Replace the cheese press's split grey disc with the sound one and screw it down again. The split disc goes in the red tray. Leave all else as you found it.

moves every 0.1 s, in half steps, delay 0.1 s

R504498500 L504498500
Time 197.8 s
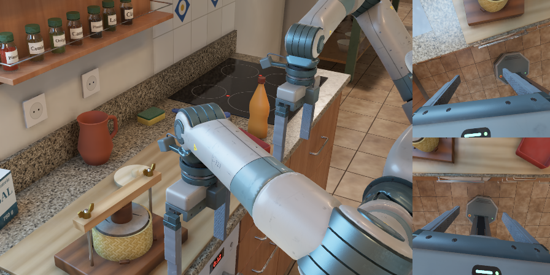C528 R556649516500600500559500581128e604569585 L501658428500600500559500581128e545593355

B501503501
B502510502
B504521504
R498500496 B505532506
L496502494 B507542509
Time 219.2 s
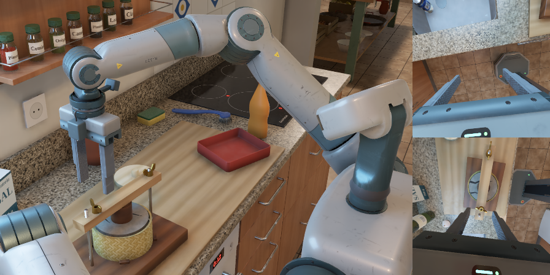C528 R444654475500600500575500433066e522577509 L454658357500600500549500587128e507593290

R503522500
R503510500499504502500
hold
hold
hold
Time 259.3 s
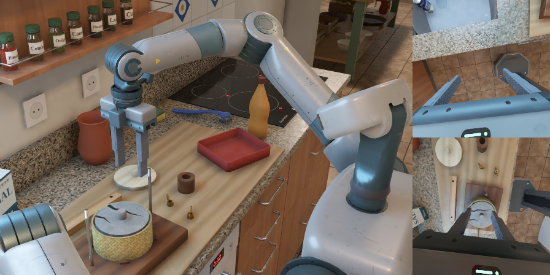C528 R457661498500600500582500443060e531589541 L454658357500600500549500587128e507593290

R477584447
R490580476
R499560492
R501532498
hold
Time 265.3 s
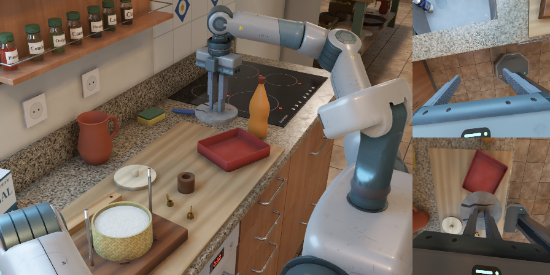C528 R514663596500600499583500444021e597610582 L454658357500600500549500587128e506593290

R557576595
R554584590
R550592585
R543600570
R534602556
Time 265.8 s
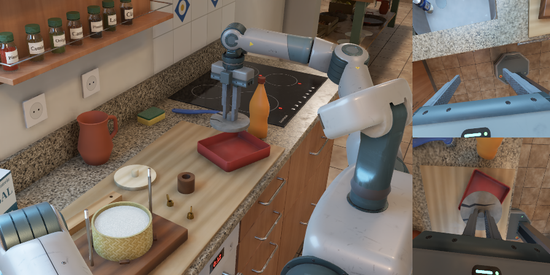C528 R525682615500600499583499444021e604621585 L455658357500600500549500587128e506593290

R523586533
R513562516
R507532505
hold
hold
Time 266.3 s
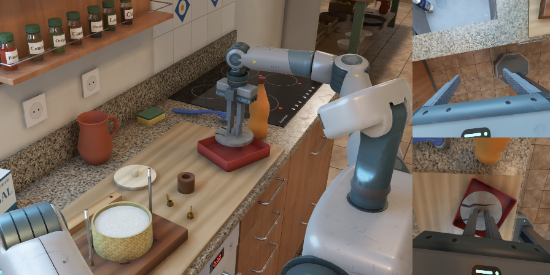C528 R528695620500600500583500444021e606627586 L455658357500600500549500587128e506593290

hold
hold
hold
R500496497
R498496496
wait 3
R494500491e491490499
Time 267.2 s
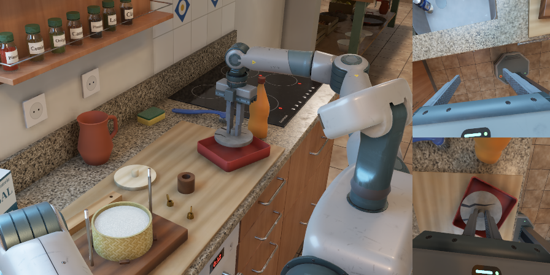C528 R528695620500600500583500444021e606627586 L455658357500600500549500587128e506593290

R487506484
R486518482
R489530485
R496542492
R500546497
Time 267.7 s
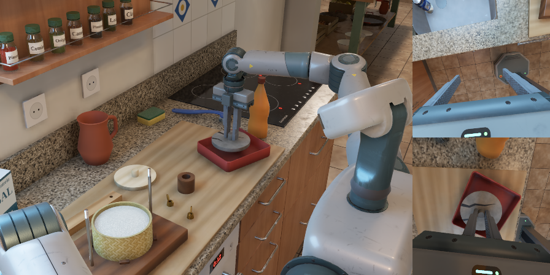C528 R525699617500600500583500444021e604627586 L454658357500600500549500587128e506593290

R503544500
R501536498
R502522497
R502510497500500500539
hold
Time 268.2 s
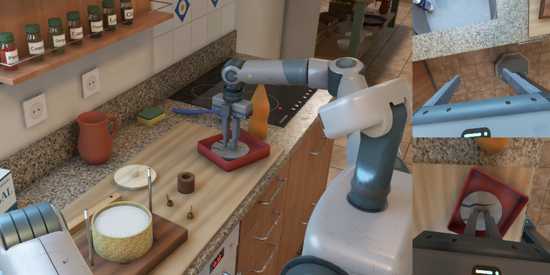C528 R525707617500600500583500444030e604630587 L455658357500600500549500587128e506593290

hold
R501498498
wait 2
R501482498
R498464496
R484438488
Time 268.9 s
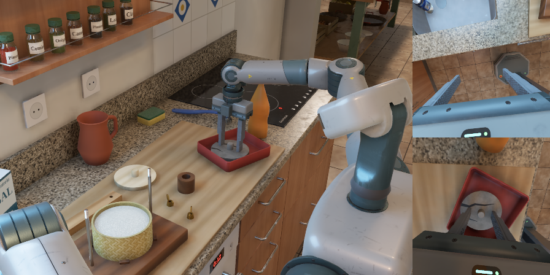C528 R525705617500600500583500444060e604629586 L455658357500600500549500587128e506593290

R463426476
R431428458e440456491
R406440443
R388458433
R382470428
